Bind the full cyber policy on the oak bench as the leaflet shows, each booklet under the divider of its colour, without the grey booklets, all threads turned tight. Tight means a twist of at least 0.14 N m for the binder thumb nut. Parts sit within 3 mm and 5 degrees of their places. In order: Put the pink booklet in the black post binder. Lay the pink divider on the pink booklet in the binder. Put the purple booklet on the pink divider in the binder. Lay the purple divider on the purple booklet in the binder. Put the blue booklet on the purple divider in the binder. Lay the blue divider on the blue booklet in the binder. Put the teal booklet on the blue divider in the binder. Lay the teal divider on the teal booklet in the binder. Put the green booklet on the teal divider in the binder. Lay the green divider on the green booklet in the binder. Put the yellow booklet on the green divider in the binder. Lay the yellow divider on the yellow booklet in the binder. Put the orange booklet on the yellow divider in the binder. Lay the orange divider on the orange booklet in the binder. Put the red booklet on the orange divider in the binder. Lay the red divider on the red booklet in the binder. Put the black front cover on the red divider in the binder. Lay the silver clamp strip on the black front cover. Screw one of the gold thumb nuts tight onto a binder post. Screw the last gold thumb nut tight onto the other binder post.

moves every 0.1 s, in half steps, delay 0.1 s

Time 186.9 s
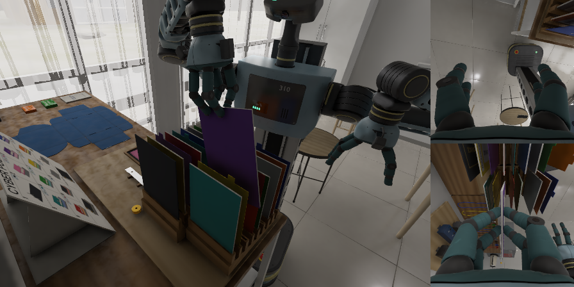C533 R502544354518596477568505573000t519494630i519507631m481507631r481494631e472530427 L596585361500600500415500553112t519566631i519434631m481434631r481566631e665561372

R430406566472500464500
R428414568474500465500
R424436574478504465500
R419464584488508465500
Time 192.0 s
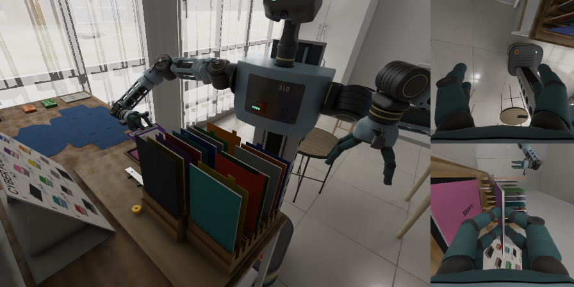C533 R434616451574498433499400501000t519494630i519507631m481507631r481494630e449568507 L596585361500600500415500553112t519566631i519434631m481434631r481566631e665561372

R502508506500500500500t500520489m500465473r500532477
R502530502
R502550500
R502544500
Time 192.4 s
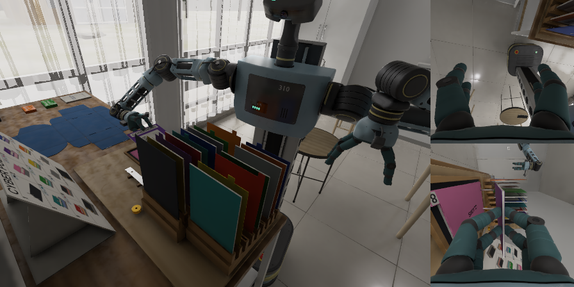C533 R434619453575498434499400501000t519494630i519507631m481507631r481494630e449570506 L596585361500600500415500553112t519566631i519434631m481434631r481566631e665561372

hold
hold
R504500502
hold
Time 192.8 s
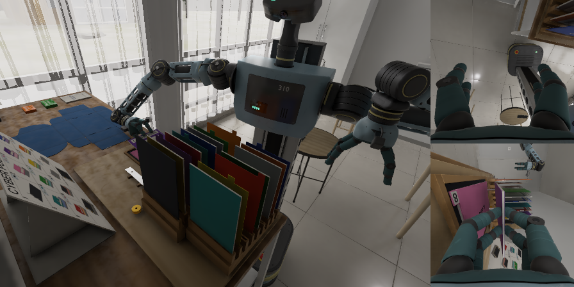C533 R434624453575498434499400501000t519494630i519507631m481507631r481494630e447573502 L596585361500600500415500553112t519566631i519434631m481434631r481566631e665561372

hold
R502504500
R502510500500500502500i500464473
R502516500504500504500
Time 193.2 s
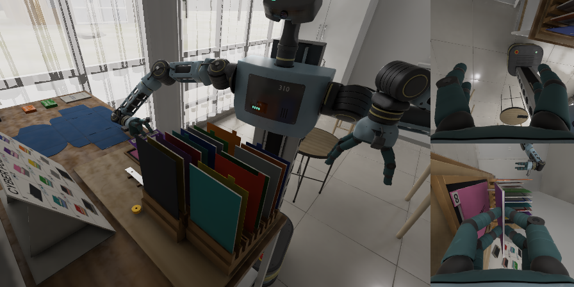C533 R434625453575499434499400501000t519494630i519507631m481507631r481494630e447573502 L596585361500600500415500553112t519566631i519434631m481434631r481566631e665561372

R502518500506500506500
R504514500506500506500
R504508500506500506500
R502504500
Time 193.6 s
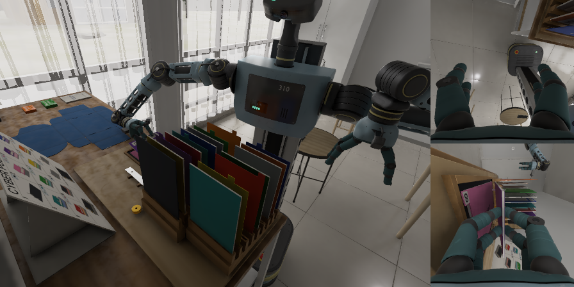C533 R434628453575502434502400498000t519494630i519507631m481507631r481494630e447574502 L596585361500600500415500553112t519566631i519434631m481434631r481566631e665561372

hold
hold
hold
Rt500510496i500480489m500480489r500517491
Rt500501500i500501500m500501500r500501500
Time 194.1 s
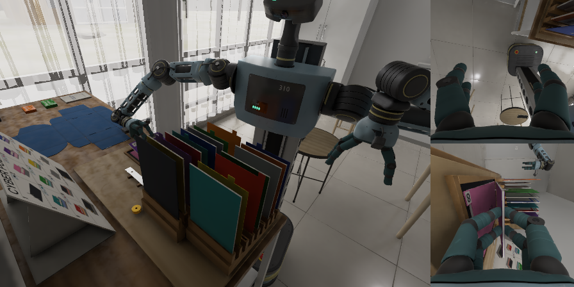C533 R434628453575506434504400496000t519494630i519507631m481507631r481494630e447573502 L596585361500600500415500553112t519566631i519434631m481434631r481566631e665561372

Rt500498500i500502500m500502500r500498500
Rt500496500i500503500m500503500r500496500
Ri500501499
hold
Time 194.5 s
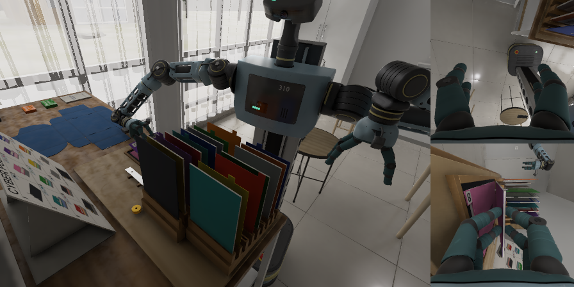C533 R434629453575505434504400496002t519492630i519511632m481511632r481492631e447573502 L596585361500600500415500553112t519566631i519434631m481434631r481566631e665561372

hold
Rr500498500
R504502498502500502500t500497500
R504502498504500506500
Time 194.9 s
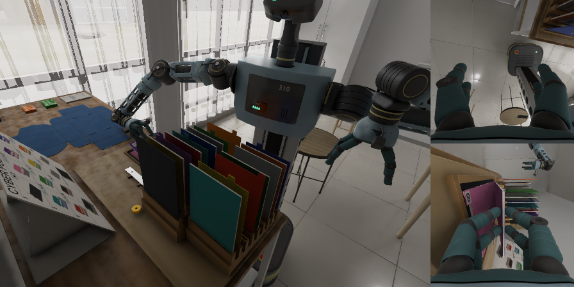C533 R434628453575506434504400496004t519491630i519511631m481511631r481491630e447573502 L596585361500600500415500553112t519566631i519434631m481434631r481566631e665561372

R504504498511500513500r500497500
R504506498517500521500r500497500
R504504498525500527500t500497501
R506504498528500534500t500497501
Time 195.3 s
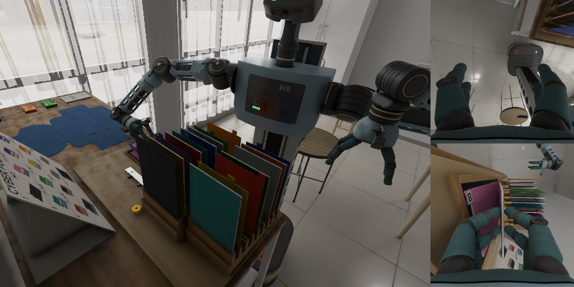C533 R435629452574515434511401490005t519490630i519511631m481511631r481490630e448570506 L596585361500600500415500553112t519566631i519434631m481434631r481566631e665561372

R506502498530500536500
R506502498532502538500t500501500e531466552
R500500502528502534500
R489500511523500527500r500501500
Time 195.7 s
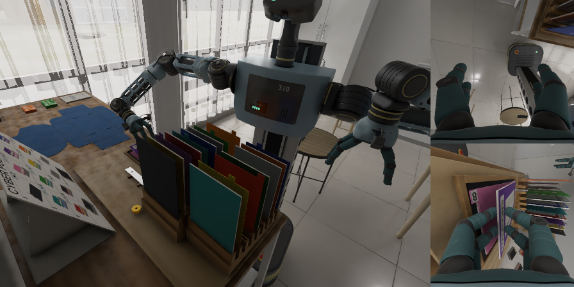C533 R435631452568542440531409472007t519488631i519511631m481512631r481488630e453563514 L596585361500600500415500553112t519566631i519434631m481434631r481566631e665561372

R477498523515500519500t500502499r500502500
R464496532509500511500
R464482530504498506500
R475462517502494506500t500501500i500501500
